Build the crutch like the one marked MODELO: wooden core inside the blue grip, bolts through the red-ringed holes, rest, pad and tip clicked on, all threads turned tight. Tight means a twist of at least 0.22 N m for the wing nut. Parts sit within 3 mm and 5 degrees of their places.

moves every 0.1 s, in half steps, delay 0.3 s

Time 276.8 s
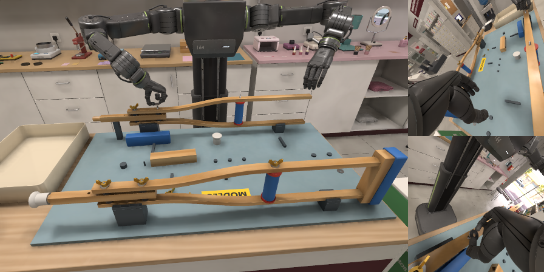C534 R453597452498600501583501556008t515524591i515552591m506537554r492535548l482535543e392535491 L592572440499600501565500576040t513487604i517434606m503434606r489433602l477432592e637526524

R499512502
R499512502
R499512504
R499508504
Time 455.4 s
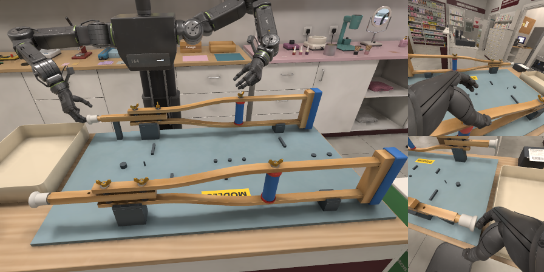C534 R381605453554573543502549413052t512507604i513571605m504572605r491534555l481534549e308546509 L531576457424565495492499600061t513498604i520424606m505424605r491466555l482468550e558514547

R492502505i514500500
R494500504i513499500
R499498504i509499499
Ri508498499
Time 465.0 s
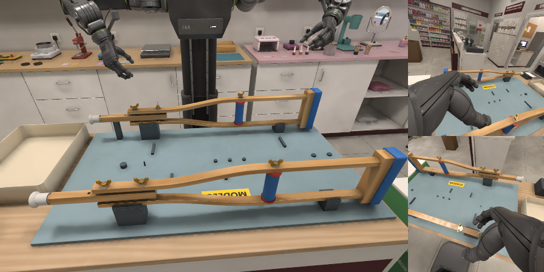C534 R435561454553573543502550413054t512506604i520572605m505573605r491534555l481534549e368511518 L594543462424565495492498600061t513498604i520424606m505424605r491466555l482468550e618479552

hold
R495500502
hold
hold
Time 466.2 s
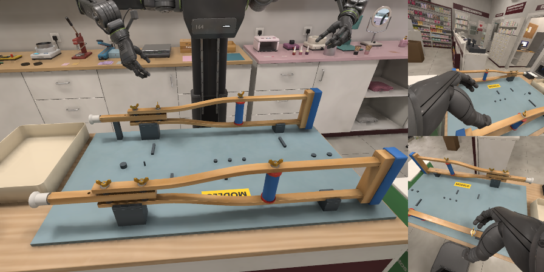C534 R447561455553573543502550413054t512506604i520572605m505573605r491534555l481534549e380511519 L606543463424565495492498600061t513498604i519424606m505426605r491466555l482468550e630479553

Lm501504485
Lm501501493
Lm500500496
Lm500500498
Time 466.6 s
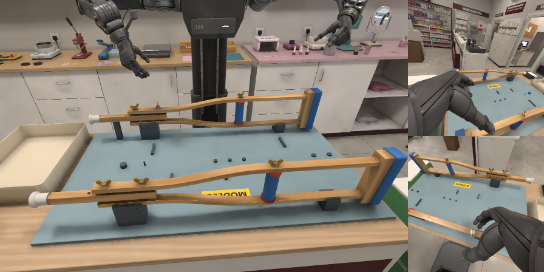C534 R447561455553573543502550413054t512506604i520572605m505573605r491534555l481534549e380511519 L605543463424565495492498600060t512509604i513411604m505463570r491466555l482468550e630479553

Rt500497501i499504501m500493498
Rt500492501i496509501m499481490
Rt500487499i494513499m499467471
Rt500487498i494512498m500474466
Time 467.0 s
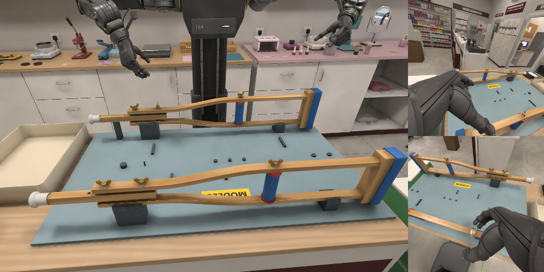C534 R447561455553573543502550413054t512506604i520573605m505572605r491534555l481534549e380511519 L605543463424565495492498600061t512511603i513411604m505463563r491466555l482468550e630479553

Rt501491498m501485470
hold
Rm501499493
Rt500499500
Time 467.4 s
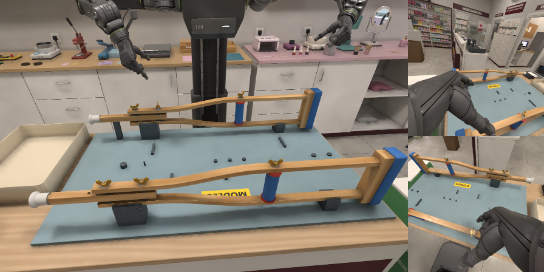C534 R447561455553573543502550413058t512492604i514587604m504539573r491534555l481534549e380511519 L605543463424565495492498600061t512511603i513411604m505463563r491466555l482468550e630479553

Rm500500499
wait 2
R498504487498492499500t500504501i500492501l501499501 L485516501501500498500t500491501i500504501
R496508469496484499500t500509501i500486501 L466534500t500485502i500509502
R495514443492474497500t500512501i500485501 L441560498501502496500t500484501i500512501
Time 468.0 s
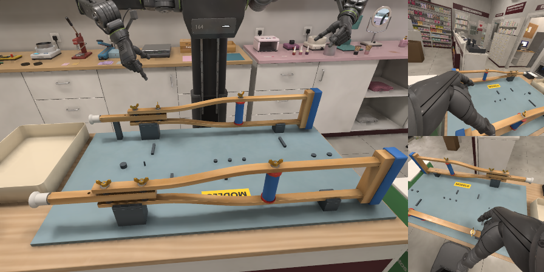C534 R447561455553573543502550413061t513489603i513589604m505537563r491534555l481534549e380511519 L605543463424565495492498600061t512511603i513411604m505463563r491466555l482468550e630479553

R493520425490466498500t500513500i500494500 L427578495503502492500t500487500i500509499
R492524412486460497500t500506500i500498500 L413592494505504487500t500490500
R491524407486456497500t500514500i501483499m500500499r500500499l500500499 L407596494507504481500t500495500i500507499
R490524409486456497500t500503500i500497500m499500500r501500500l500500501 L407594494511506476500t500497500
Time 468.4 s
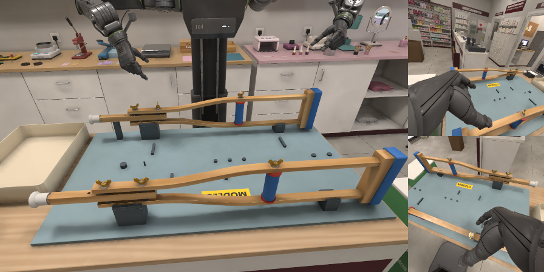C534 R446562451550573546509548413046t513498604i513576605m505537562r491534555l482533550e381510514 L601547463425566495492498600043t512498605i513421607m505463563r491466555l482468550e632481552

R492522416486456497500t501515499i501487499m500500499r500500499l501500500 L410590495511506470500i500503500
R493520427486456497500t500498500i500506500m500500501r500500501l500500501 L415586494515508465500t501482497i501517498m500500498r500500499l501500499
R492520440486456497500e546506427 L415582494514510461500t501500500i500502500m500500499r500499500l501500501
R491518454486456497500i499508500 L418574496516512461500t500503500r500500501
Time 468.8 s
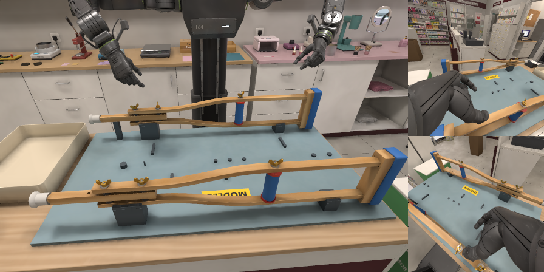C534 R445566435539576552531542415028t513510605i513564605m505537562r492534555l482533549e387509498 L586564462431573500494495600029t512489604i513431605m505463563r491466555l482468550e635487542

R491516467486454497500 L423568495516512463500m500500501r500500501l500500501e425476332
R492514480486454497500 L437556498514510469500e427488363
R494512487484454496500 L451544501510508474500e438502396
R493512495486454497500 L471536502506504483500e467518439
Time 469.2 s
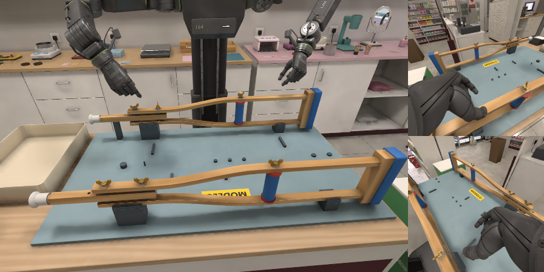C534 R443570424527579555553535423031t513509605i513570605m505537563r492534556l482533550e395510486 L573579461449585510497487599022t513484604i513436605m505463562r492466555l482468550e629483516

R494510498486454497500 L488534504
R496510501486454497500 L499534504
R496510501486454497500 L503534503t500498500i500501500
R496512501486454497500 L504524501t500492500i500507500
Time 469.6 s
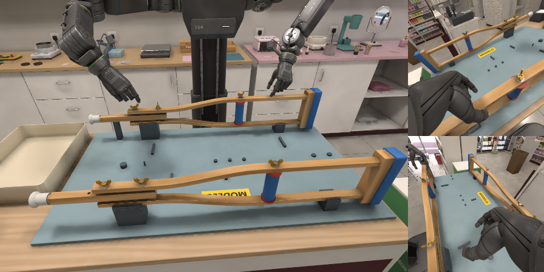C534 R441573420513583554573528438033t513508605i512571605m505537563r492534556l482533550e399513480 L564587460464592518500481598027t513488604i513434605m505463562r492466556l482468550e618482497

R494512500488454498500e529502472 L502514501t500489500i500512500
R493512502488454498500e529494474 L499504502t501489499i501510499m500500499r500500499l500500499
R492510505488454498500e525492477 Lt500501500i500501500m499500500l500499500
R492510510486454497500e517494483 Lt500499500i500504500m500500501
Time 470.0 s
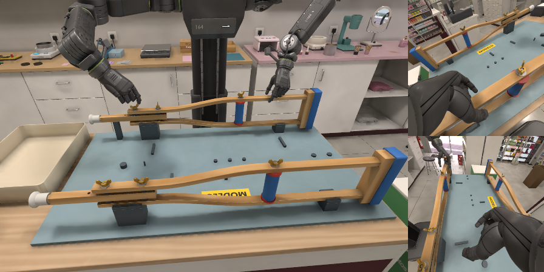C534 R439575419501587549588523458033t513508605i512571605m505537563r492534556l482533550e403515476 L564593460465592519500480598023t513485604i513435605m505463562r492466556l482468550e619488495

R491510514486454497500e514490486 Lt502478493i503524492m500500499r500500498l500500499
R492510516486454497500e510488489 Lt505460480i507539478m500500497r500500497l501500498
R491508518487454495500e510482491 Lt507455472i510542470
R491508524489454496500e503486497 Lt506459476i509539474m500500497r500500498l501500498
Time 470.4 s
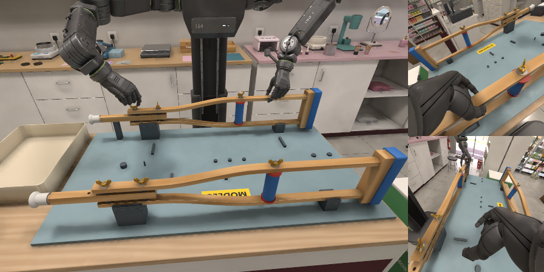C534 R438577419490591541597519482033t513508605i512571605m505537563r492534556l482533550e406514473 L564594460465592518500480598014t513480604i513442605m505464562r492466555l482467550e620489494

R492510529488454498500e497490501 Lt505462479i508537477m500500497r500500498l501500498
R490510533488454498500e491496507 Lt504468484i507536481r500500498
R491510535486454497500e485498512 Lt503472487i506533484m500500497r500500498l500500498
R491508537486452497500e484494515 Lt502476490i505528488r500500498l500500498
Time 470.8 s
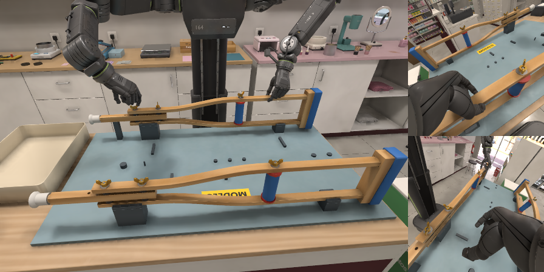C534 R436580422483594530598516508033t513508605i512571605m505537563r492534556l482533550e407511473 L564594460465592518499480598008t513474603i513444605m505463559r492466552l482467548e620489495

R491508537486454497500 Lt502481493i504523491m500500498r500500498
R490508539489454496500 Lt501484495i503519494m500500498r500499498l500500498
R490508539489454496500e486486514 Lt500486496i501517495
R488510538489454496500e486484516 Lt499480493i499523491m500499498l500499499
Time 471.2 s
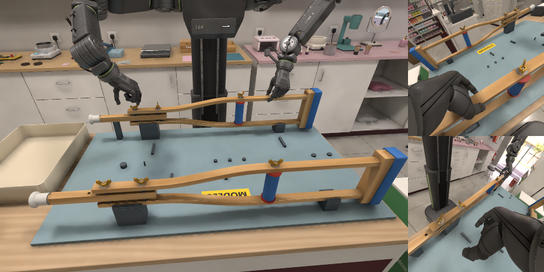C534 R434582426477596517593516533033t513508605i512571605m505537563r492534556l482533550e404510475 L564594460465592518499480598009t513475604i513445605m505463556r492466550l482467545e620489495

R488510538488454498500e486484516 Lt501477491i502524490r500499499
R488510538488454498500 Lt502479493i504520493
R491508537488454498500 Lt502482494i503518494l500499499
R491508537487454495500 Li502517494r499499499
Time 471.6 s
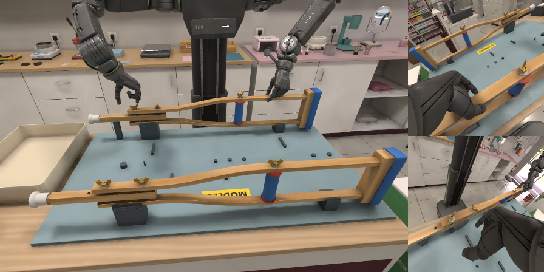C534 R433583432477597503581518556033t513508605i512571605m505537563r492534556l482533550e401508478 L563594460465592518499480598010t513477604i513445605m505463553r492466548l482467544e620489494

R489508536487454495500 Li501519493
R488510538487454495500 Li502518494
R488510538488454498500 Lt501483495i502517494
R489508536488456498500 Lt501484495i502516495
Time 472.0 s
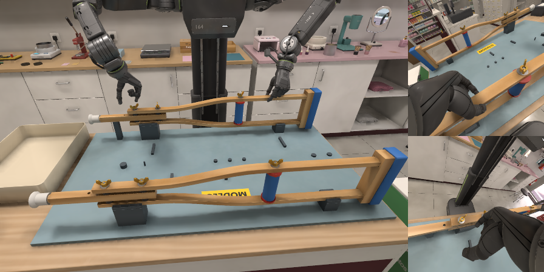C534 R431585438479597490563522574033t513508605i512571605m505537563r492534556l482533550e397507483 L564594460465592518499480598011t514477604i514445605m505462553r492465547l482465543e620489494

R490508533490460498500 Lt501485495i502515495
R492506527490466498500 Lt501486496i502514496
R494504521492474497500
R496502516496484499500 Lt501485496i502515495
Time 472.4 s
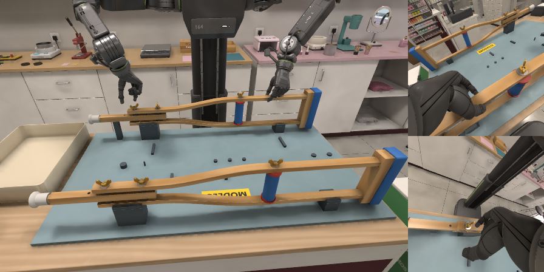C534 R429587443486596477542527587033t513508605i512571605m505537563r492534556l482533550e393508488 L563594460465592518500480598011t513477604i513445605m505462553r491464547l482465543e620489494

Re499496502
hold
hold
R501498503500500500500 Lt502483495i503516495
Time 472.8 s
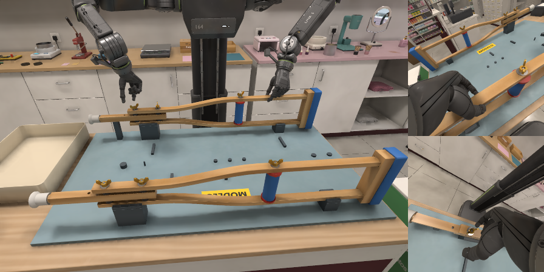C534 R428588447492595470527531591033t513508605i512571605m505537563r492534556l482533550e390508492 L563594460465592518500480598011t513477604i513445605m505462553r491464547l482465543e620489494

hold
R501498503
hold
L501498503
R501498503
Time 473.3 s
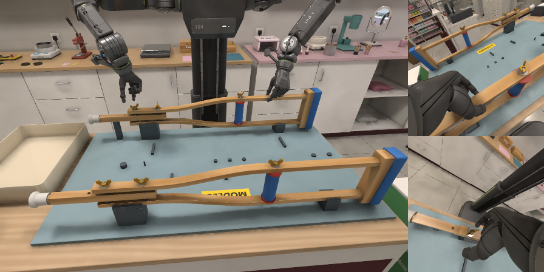C534 R428588447492595471526531592033t513508605i512571605m505537563r492534556l482533550e390508492 L564594460465592518499480598011t513477604i513445605m505462553r491464547l482465543e620489494

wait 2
R497516501
R496532501 Lt501484495i502515495
R506536506
R524524511
R535512502
R538504488
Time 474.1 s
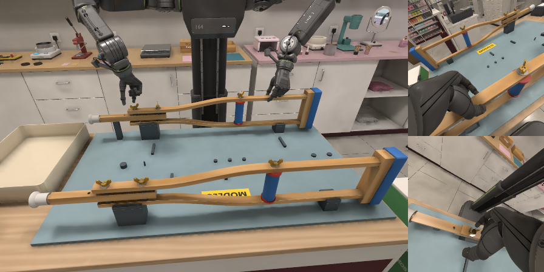C534 R427591447492595471526530592033t513508605i512571605m505537563r492534556l482533550e391508492 L564594460465592518499480598011t513477604i513445605m505462553r491464547l482465543e620489494

R529500472 Li502516495
R516498461e528496463
R494498457497500501500i500497501e524494470
R478498462
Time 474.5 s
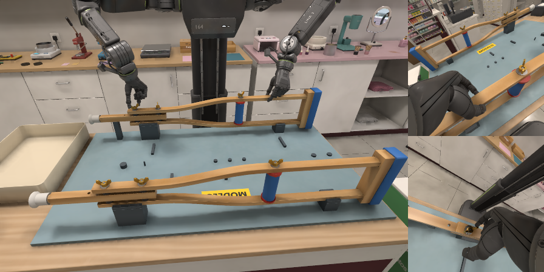C534 R433594446492595471526530592034t513508605i513572605m505537563r492534556l482533550e393510488 L564594460465592518499480598011t513477604i513445605m505462553r491464547l482465543e620489494

R463500478i500499500
R457498495
R457500514500500500500 Lt502485495i502515495
R464498529
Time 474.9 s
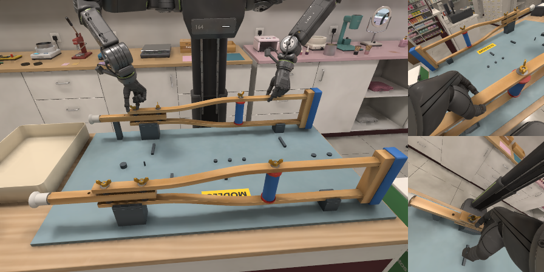C534 R432594439491595470526531592033t513508605i513570606m505537563r492534556l482533550e396509483 L564594460465592518499480598011t513477604i513445605m505462553r491464547l482465543e620489495

R479500541
R491500548
R511502546i502503501 L501498503t501482495i502516495
R528502540i502506501 Lt501479493i502518493
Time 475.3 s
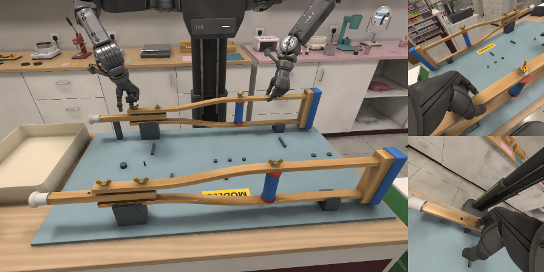C534 R425594441492595470526531591033t513508605i511569605m505537563r492534556l482533550e394509487 L564594460465592518500480598011t514478604i513446605m505462553r491464547l482465543e620489495

R541502521
R547500504i501506500 Lt502481494i503518494
R544498484i500505499 Lt502482494i503517494
R534498470i499503499e530494460 Lt502482495i503516495
